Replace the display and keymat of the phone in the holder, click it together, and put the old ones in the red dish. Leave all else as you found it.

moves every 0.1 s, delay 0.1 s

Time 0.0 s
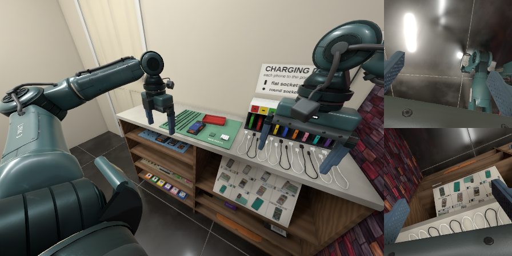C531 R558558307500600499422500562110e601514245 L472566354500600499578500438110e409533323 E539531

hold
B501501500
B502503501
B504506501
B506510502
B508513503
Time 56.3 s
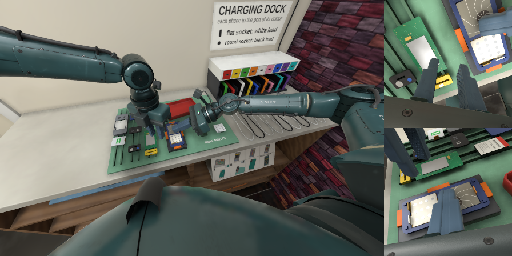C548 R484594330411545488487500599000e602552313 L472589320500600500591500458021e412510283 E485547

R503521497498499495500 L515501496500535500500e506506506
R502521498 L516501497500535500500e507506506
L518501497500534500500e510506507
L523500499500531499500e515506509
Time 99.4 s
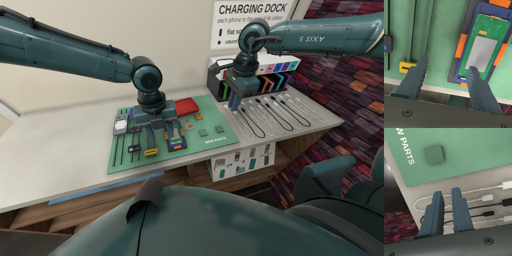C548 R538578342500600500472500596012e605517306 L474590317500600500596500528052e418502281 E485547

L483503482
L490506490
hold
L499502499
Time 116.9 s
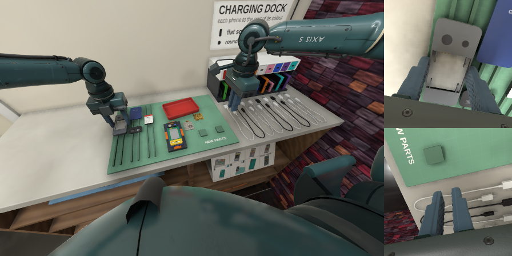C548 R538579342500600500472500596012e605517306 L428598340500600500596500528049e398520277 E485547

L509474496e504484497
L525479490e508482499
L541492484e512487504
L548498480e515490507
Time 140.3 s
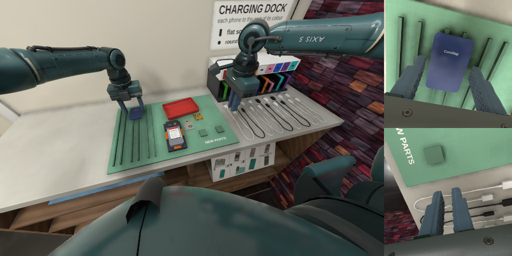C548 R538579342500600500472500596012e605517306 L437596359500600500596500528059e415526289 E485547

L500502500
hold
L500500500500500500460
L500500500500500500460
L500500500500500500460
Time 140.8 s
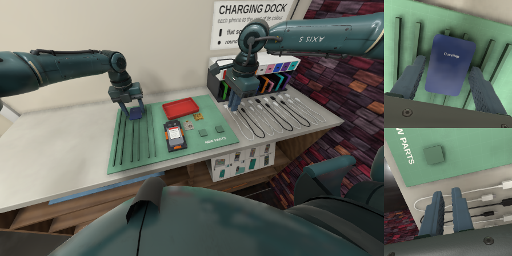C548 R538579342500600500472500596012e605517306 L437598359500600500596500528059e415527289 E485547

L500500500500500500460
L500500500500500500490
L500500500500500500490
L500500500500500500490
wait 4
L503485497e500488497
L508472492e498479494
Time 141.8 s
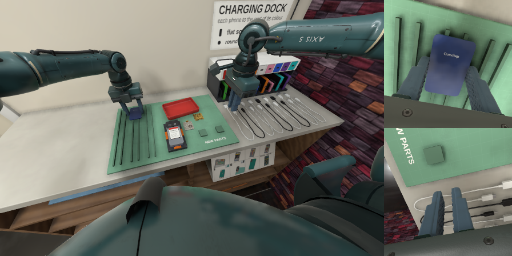C548 R538579342500600500472500596012e605517306 L437598359500600500596500528049e415527289 E485547

L520476480e494477491
L533490467e493479490
L538497461e495481491
L539497460e499483493
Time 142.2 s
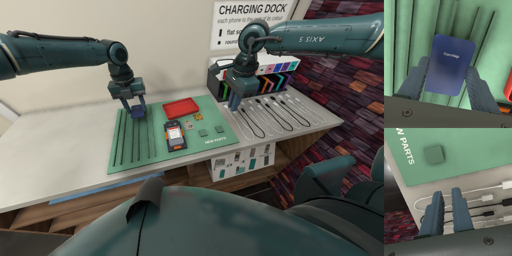C548 R538579342500600500472500596012e605517306 L444590353500600500596500528049e413518286 E485547

L540497461e503484495
L540498461e506486497
L539498462499501499500e509487498
L536498464e512487499
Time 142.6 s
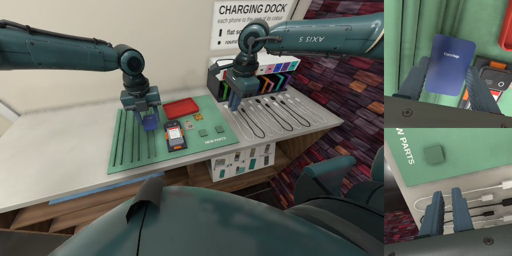C548 R538579342500600500472500596012e605517306 L461588336500600500596500528049e413510283 E485547

L528499472
L518499482
L510499491
L504500496
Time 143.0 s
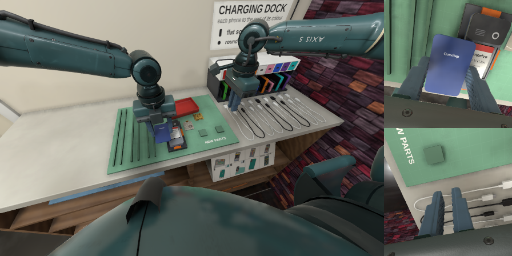C548 R538579342500600500472500596012e605517306 L476588322500600500596500528049e418506283 E485547

hold
L500500500
hold
hold
L512502505
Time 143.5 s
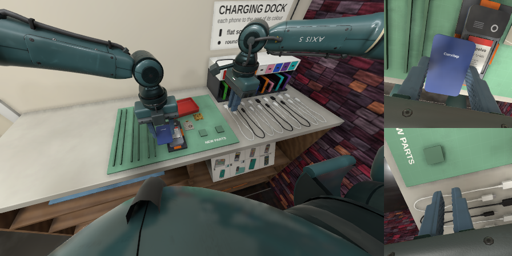C548 R538579342500600500472500596012e605517306 L477588321501600500596499528049e418506283 E485547

L522504510499499500500
L521508509
L513511506
L505512503
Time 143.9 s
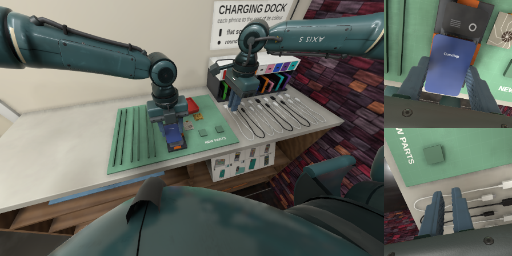C548 R538579342500600500472500596012e605517306 L484590324500600499596500528049e424508287 E485547

L502510501
L500505500
L500502500
hold
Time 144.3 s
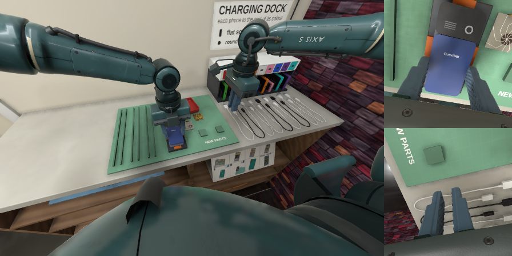C548 R538579342500600500472500596012e605517306 L485593325500600499596500528049e426511289 E485547

hold
L500501500
L500500500500500500510
hold
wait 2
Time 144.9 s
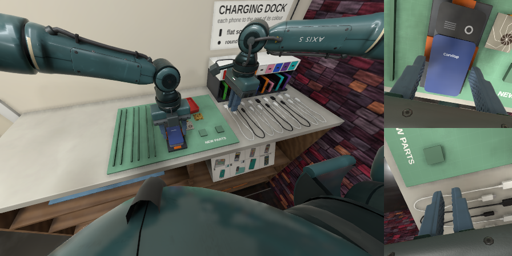C548 R538579342500600500472500596012e605517306 L485593324500600500596500528059e426510288 E485547

L500499500
L500496500500501500500
L500493500501501500461
L499495500
Le501495498
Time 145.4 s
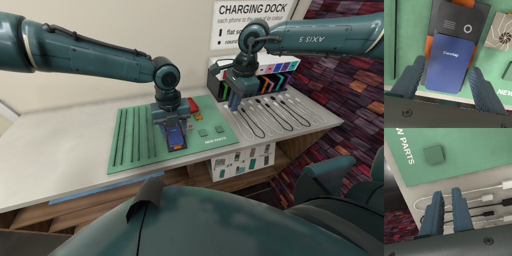C548 R538579342500600500472500596012e605517306 L485591324500600500596500528058e426510288 E485547

L500500500
hold
hold
hold
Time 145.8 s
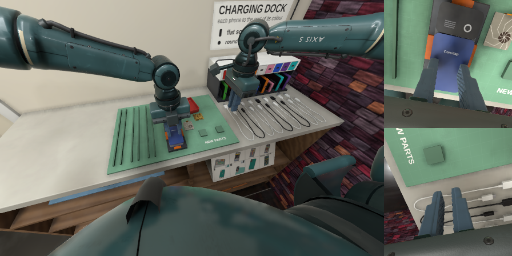C548 R538579342500600500472500596012e605517306 L485591324500600500596500528022e426509288 E485547

hold
hold
L500503500
L500507500
L499509499
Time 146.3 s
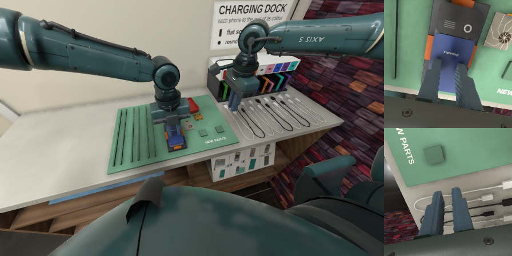C548 R538579342500600500472500596012e605517306 L485591324500600500596500528020e426509288 E485547

L499511499
L499515499
L498517499
hold
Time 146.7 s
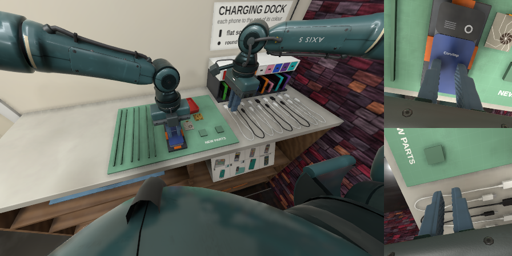C548 R538579343500600500472500596012e605517307 L485593325500600501596499528020e426510289 E485547

hold
L499509499
R497501502 L500501500
R485506505 L500489500
R471512508500499500500 L497477500500500500500
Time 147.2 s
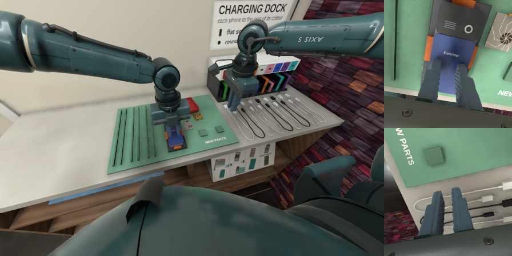C548 R537579343500600500472500596012e604517306 L485592324500600500596500528020e426509288 E485547

R461516510 L483472498e486484487
R456518512 L468475495500500500539
R455519512 L456480494
R458519511e459503519 L451485493
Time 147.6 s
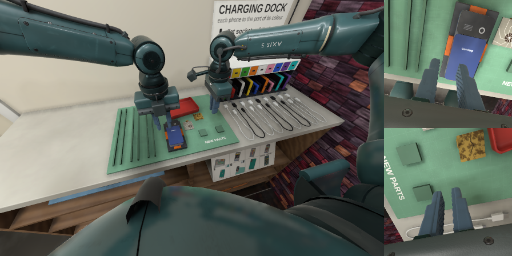C548 R520586347500600500472500596012e590516316 L475581323500600500596500528028e419504283 E485547

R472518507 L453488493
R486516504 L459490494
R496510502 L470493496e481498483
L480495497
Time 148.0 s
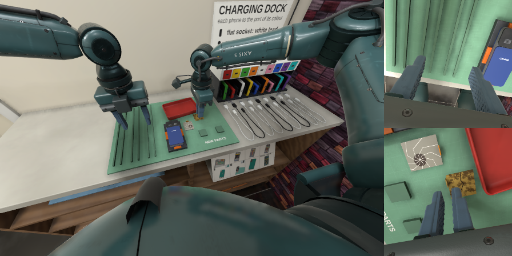C548 R509594350500600500472500596012e577519322 L456576320501600500596499528059e403503272 E485547

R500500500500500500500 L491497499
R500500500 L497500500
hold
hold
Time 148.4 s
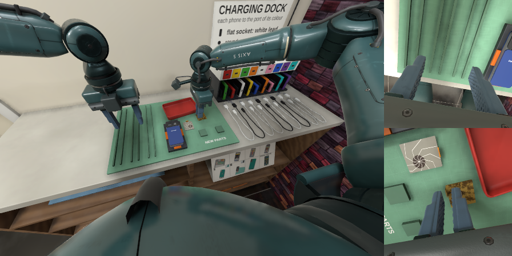C548 R509594350500600500471500596012e577519322 L453575319501600500596500528059e400502269 E485547

hold
R500494500
R503489500
R517491501500498500500
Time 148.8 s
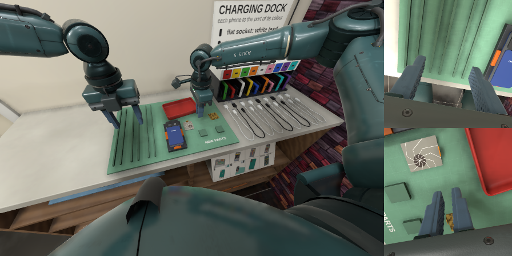C548 R509592350500600500472500596012e577519322 L453575319500600500596500528059e400502269 E485547

R530498502500496500500
R528507502500497500500
R517512501
R507509501
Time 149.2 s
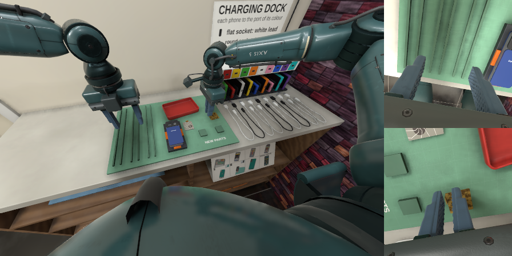C548 R520593351500600500468500595012e585519319 L453575319500600500596500528059e400502269 E485547

hold
hold
hold
R500494500
R502488500
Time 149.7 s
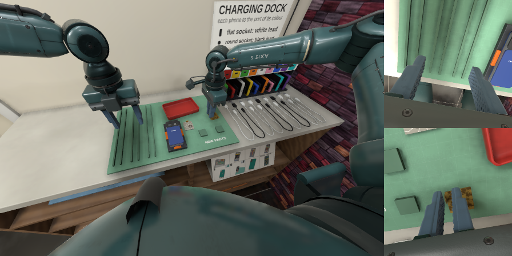C548 R521594351500600500468500595012e587521319 L453575319500600500596500528059e400502269 E485547

R510491500500499500500e509494494
R518499501
R515506501
R508510501
